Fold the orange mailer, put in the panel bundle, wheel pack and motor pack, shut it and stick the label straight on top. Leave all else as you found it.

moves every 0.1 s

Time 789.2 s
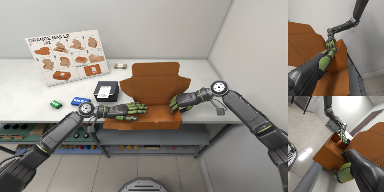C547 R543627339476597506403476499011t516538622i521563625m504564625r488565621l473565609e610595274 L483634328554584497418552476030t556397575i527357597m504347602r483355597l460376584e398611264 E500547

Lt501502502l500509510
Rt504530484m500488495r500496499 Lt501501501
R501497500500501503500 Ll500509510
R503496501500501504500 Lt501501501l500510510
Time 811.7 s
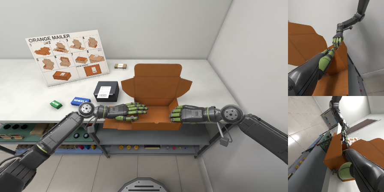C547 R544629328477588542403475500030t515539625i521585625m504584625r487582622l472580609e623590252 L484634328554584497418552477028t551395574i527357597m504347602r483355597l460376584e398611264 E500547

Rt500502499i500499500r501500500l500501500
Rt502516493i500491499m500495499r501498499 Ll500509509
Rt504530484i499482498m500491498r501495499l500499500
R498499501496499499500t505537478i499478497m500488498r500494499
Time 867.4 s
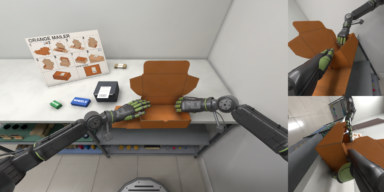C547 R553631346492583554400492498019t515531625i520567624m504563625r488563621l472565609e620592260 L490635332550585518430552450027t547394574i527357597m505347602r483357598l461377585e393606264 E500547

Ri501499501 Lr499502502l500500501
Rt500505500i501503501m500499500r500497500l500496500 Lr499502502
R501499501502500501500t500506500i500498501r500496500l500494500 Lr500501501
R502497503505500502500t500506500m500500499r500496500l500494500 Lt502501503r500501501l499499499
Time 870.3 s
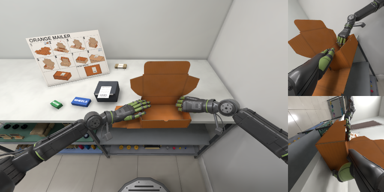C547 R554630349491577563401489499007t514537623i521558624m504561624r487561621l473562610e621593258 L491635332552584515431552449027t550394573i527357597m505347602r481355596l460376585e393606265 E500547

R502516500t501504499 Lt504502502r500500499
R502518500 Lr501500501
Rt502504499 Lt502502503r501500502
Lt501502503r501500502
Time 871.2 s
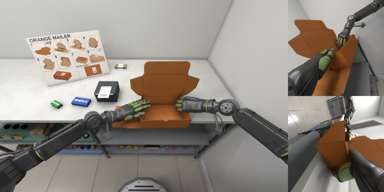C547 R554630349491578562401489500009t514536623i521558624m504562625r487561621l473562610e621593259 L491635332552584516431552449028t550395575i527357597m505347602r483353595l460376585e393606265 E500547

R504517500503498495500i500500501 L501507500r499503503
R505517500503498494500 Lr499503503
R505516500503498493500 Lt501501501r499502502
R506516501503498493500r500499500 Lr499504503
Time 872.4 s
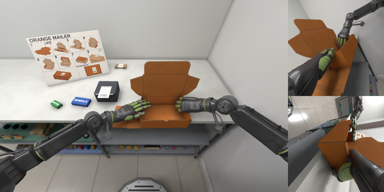C547 R555630349500578563400501498008t516539623i521561625m504562625r487561622l473561610e621592261 L491635332552584515431551449027t549394573i527357597m505347602r482354596l460377586e394606265 E500547

R504515501502500506500t500499500i500501500m500501500r500501500l500501500 Lt501501503r501501501l500499499
R503514501502499507500t500498500i500502500r500502500l500502500 Lt502502503r500501502
R503513501502499508500i500502500 Lt500502503
R504511501503499507500 Lt500502503l499499498
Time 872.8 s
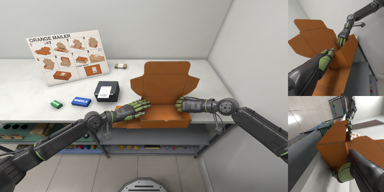C547 R554630349492578562400490500012t515535623i521562625m504563625r487563622l473563610e621592259 L491635332552584515431552449028t550395574i527357597m505347602r483353596l460376584e394606265 E500547

R505510501 Lt499501502r500501501
R505509501503498502500 Lt499500502
R504507501t501502499 Lr499501501l500499499
R504506501 Lt500501502r499502502
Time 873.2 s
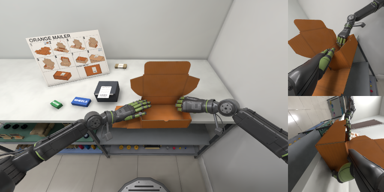C547 R554630349492578562401489500012t515535623i521563625m504563625r487563622l473563610e621592258 L491635332552584515431552449028t551394574i527357597m505347602r482354596l460377586e393606265 E500547

R504505501t501503499 Lt497501502
R504504501 Lt498501502r500502503l500499499
R504504501t500503500 Lt502503503r500502502l500499499
R504503501t500503500 Lt501502503r500502502l500499498
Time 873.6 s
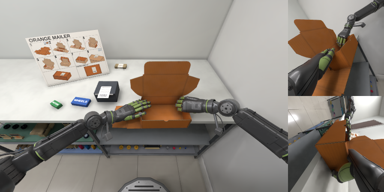C547 R554630349492577563401489500012t516536623i521563625m504563625r487563622l473563610e621592258 L491635332552584515431552449028t551395575i527357597m505347602r483355598l460376584e393606265 E500547

Lr500503502
Rt500504499
Lr499501501l500499498
R503503501 Lt501502502r500502502l500499498
Rt499504499
Lt502502502r500502502l500499499
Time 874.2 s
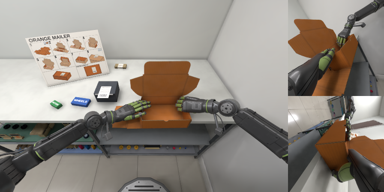C547 R554630349492577563401489500012t516536623i521563625m504563625r487563622l473563610e621592258 L491635332552584515431551449028t551395574i527357597m505347602r483358599l460378587e393606265 E500547

R504505500t499504498
R504508500 Lt501501502r499500501l500499498
R504511501 Lt500501502l500498496
R504513500 Lt499501502r499500501l500498497
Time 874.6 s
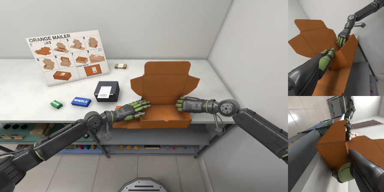C547 R554630349492577563401489500012t515536623i521563625m504563625r487563622l473563610e621592258 L491635332552584515431552449028t552395575i527357597m505347602r482356598l460378586e393606265 E500547

R504515500502497501500 Lt498501502r499499499l500498498
R504518501t500505499 Lt500501502
hold
Ll500498498
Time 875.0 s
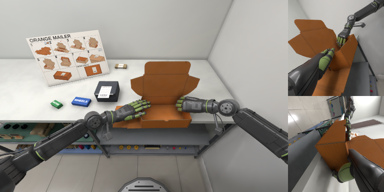C547 R554630349492578562401489501012t515536623i521563625m504563625r487563622l473563610e621593259 L491635332552584515431551449028t550395575i527357597m505347602r482355597l460376585e394606266 E500547

hold
Lt499501501
Rt501499499i500504500m500504500r500505500l499505500 Lt500501501r501501501
R504513501t501494500i500506500m500506500r500507500l499509500 Lt499501502
R504509501t501491500r500505500l500508500
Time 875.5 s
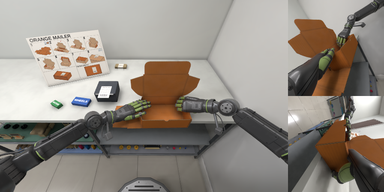C547 R554630349492578562401489501019t515533623i521567625m504568625r487568622l472570610e621592259 L491635332552584515431551449027t550394574i527357597m505347602r482355597l460376584e394606265 E500547

R504505501t500491501m500502500l501504500 Lt499500502r500501501
R504501500t500494501
R503497500501497501500t500497501 Lt500502502r500501501l499500500
R502494500497497500500l500499500 Lt497501502
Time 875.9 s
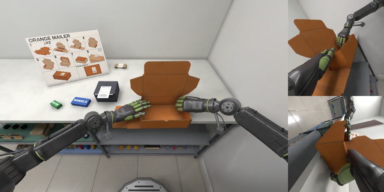C547 R554629348492579561400490499029t515525624i521569625m504569625r487569622l473572610e621592258 L491635332552584515431551449027t551394574i527357597m505347602r483355597l460376584e393606265 E500547

R501493499493497500500 Lt500502503r500501502
R499492498491497499500 Lt500501503l501500500
R499494498494498499500
Lt501502503l501500500
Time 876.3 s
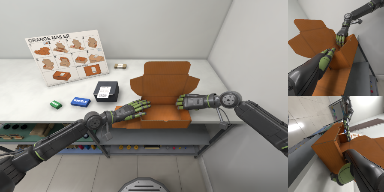C547 R554627347491585553400491497029t515525624i521569625m504569625r487569622l473571610e620590262 L491635331552584515431552449028t553395575i527357597m505347602r483354597l460376584e393606264 E500547

Ri501499500 Lt499502502r499502502l501500499
hold
Lt501502502r498501501l501501501
Ri500498500
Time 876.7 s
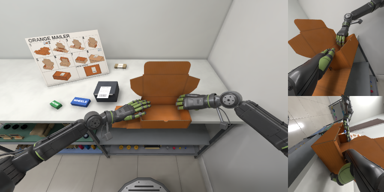C547 R554627347491585553400491497029t515525624i522569625m504569625r487569622l473571610e620590261 L491635332552584515431552449028t551395574i527357597m505347602r483355597l460377584e393605264 E500547

R499500500
Lt501502502l500501501
Lt500501502
Lt500501502
Ri499499500 Lt500501502l501501501
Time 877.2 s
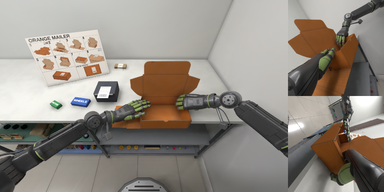C547 R554627347491585553400491497029t515525624i521569626m504569625r487569622l473571610e620590262 L491635332552584515431552449028t551395574i527357597m505347602r482355597l460378585e393606264 E500547

Lt499501502
R499500500501500501500t500504500m500495500r500494500l500495500
R500500500504501503500i500499500e504498494 L499506497
R500500500506502504500m500495500l500495500 L499506496
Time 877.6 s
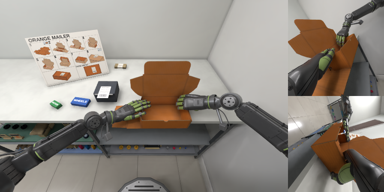C547 R554627347489583555401489497024t515528624i521568626m504566626r487565622l473567610e621590260 L491635331552584515431552449028t550395574i527357597m505347602r482355597l460378586e393605264 E500547

R501500500507502504500t500499500i500499499m500499499r501499500l500496499 L499506495l501500500
R501500501507502504500t500507498i500494498m500498498r501497499
R501499501506501503500t502521493i500488496m500494497r501496499l500498500
R501499501504501502500t504533486i500482495m501490497r500494498 L500506497
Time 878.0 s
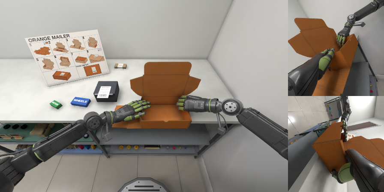C547 R554627348486576563401484498007t516539621i521559623m504561623r488563622l473565609e622591256 L491635331552584515431551449028t549394574i527357597m505347602r482354597l460378586e392605264 E500547

R502499501t504529485i499484494m501491497r500494498l500498500 Lr499502502
Rt503525488i499488496m500492498r500494498l500495499
R501499500t503520491i499490497m500493498r500495498
Rt502515494i500492498m500495499 Lr500502502l500500501
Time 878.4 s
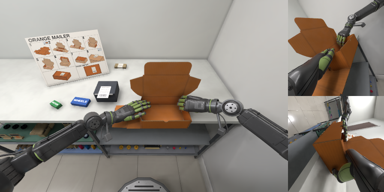C547 R554627348486576564401484498004t515540621i520558623m504560624r487562621l473565609e622591256 L491635331552584515431552449028t549394574i527357597m505347602r482355597l460378585e392605264 E500547

Rt501509497i500496499m500497499r500498499l500498500 Lt502501501
Rt501503499i500499500m500499499r500499500
R502500501t501500500i500501500
Rt500498501i500502501m501500500r500499500 Ll501500500
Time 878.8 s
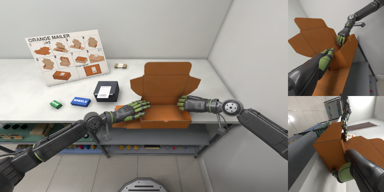C547 R554627348486576564401483498007t516538622i520559624m504561624r487563622l473565610e622591256 L491635331552584515431551449027t549394574i527357597m505347602r482355597l460378586e392606264 E500547

Rt500498501m500498500
R501500500t499497501m500499500 Ll501499499
R501502499m500499500
R500504499t500495502i501502501m500502501r500501500l499500499 Lt501502502
R500506499 Ll500499499
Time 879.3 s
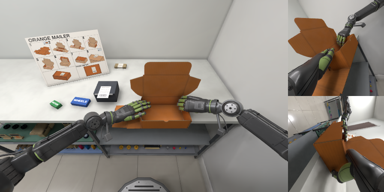C547 R554628348486575564401483498011t515535623i520561625m504561625r487563622l473565610e622591255 L491635331552584515431551449027t549394574i527357597m505347602r482355597l460377585e392605264 E500547

R500506499t500497501m500502501
Rr501499499 Lt502502503r500502502
hold
R501504499l501499500 Lt503502503r500502502l500500499
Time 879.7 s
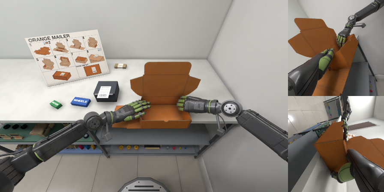C547 R554628348486576564401483499017t515531625i521562626m504564626r488564621l472566609e622591256 L491635331552584515431551448027t548394574i527357597m505347602r482356598l460376585e392605264 E500547

Rr500498500 Lr500502502l500501500
Rt500506500i500493500m500494500r499500500l501500500 Ll500500499
Lr500501502l500501501
Rt500506500i500492499m500498499 Lr500501502l501500500
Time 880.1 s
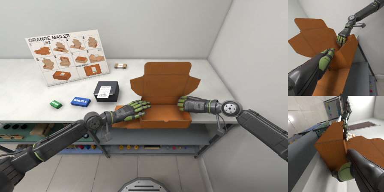C547 R554628348486576564401483499011t515534625i521559626m504561626r487564622l473566609e622591256 L491635331552584515431551448027t549394574i527357597m505347602r482357599l460377584e392605264 E500547

Rt500505500i500499499m500501499 Lr500500501
Rt500503499i499495499m500496499 Lt502502502r499500500l501501501
Rt501510496i499491497m500493498r501499500
Rt502517493i499487495m500492497r501498500 Lr499500500l501501502
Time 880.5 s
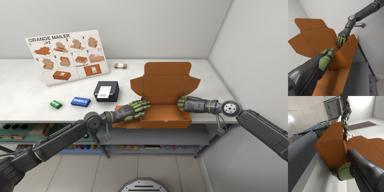C547 R554629348486576563401483499005t515538624i521557626m504559626r488564621l473566609e622591256 L491635331552584515431551449027t549394574i527357597m505347602r482355598l460378585e393606264 E500547

Rt502519492i499486495 Lr500500501
Rr500498499
Rm501493497r500498499 Lr500501500l500499500
Lr500502502
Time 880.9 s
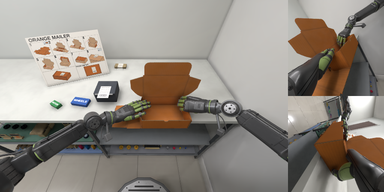C547 R554629348486576563401483499004t515538624i522556626m504559626r488563621l473566609e622591256 L491635331552584515431552449027t549394574i527357597m505347602r483354596l460378586e392605264 E500547

Rr500499500 Lr499502502
Lr499502502
Lr499501500l500499499
Lr498502501
R501504499 Ll500499499
R501506499 Lr498501499l500499499
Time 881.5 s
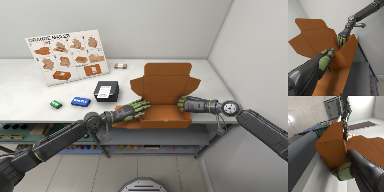C547 R554629348486576563402483499004t515538624i522556626m505559626r488563621l473566609e622591256 L491635331552584516431552449028t549394575i527357597m505347602r483355598l460376585e392606264 E500547

R500508499 Lt502501501l500501500
R500510499 Lr498500499
R500511499 Lr499500498
Lr499499497l501501501
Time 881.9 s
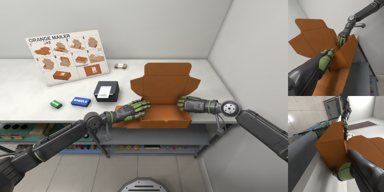C547 R554629348486576563402482499004t515538624i522556626m505559626r488563621l473566609e622592256 L491635331552584516431552449027t548394575i527357597m505347602r482355598l460377584e393606264 E500547

Lt503501500r499499496l501500500
Lr499498495
Lt504502501r499498495
Lr501500501l500500501
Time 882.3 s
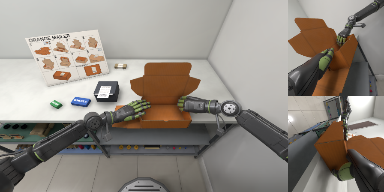C547 R554629348486576563402482500004t514538624i522556626m505559626r488563621l473566609e622592256 L491635331552584515431551448027t548393573i527357597m505347602r481353593l461377584e393606264 E500547

R501509499 Lr501502504
R500506500 Lt503502503
R500503500
R501501500 Lt502503503
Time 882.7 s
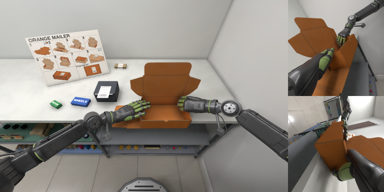C547 R554629348486576563401483499004t515538624i522556626m505559626r488563621l473566609e622592256 L491635331552584514431551448027t550394573i527357597m505347602r482355597l460377585e392605264 E500547

R501500500 Ll500500499
Lt501502503
R500501500501500499500 Lt501501503l499500500
Ll500500501
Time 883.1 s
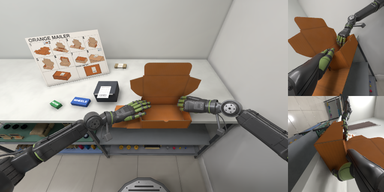C547 R554628348487576564401484499004t515538624i522556626m505559626r488562621l473566609e622591256 L491635331552584515431551449027t550394574i527357597m505347602r482355597l460377584e392605264 E500547

Lt501502503
Lt502503503r500500501
Ll500500499
Rt501510496i499493497m500496498 Lt503503503l500499499
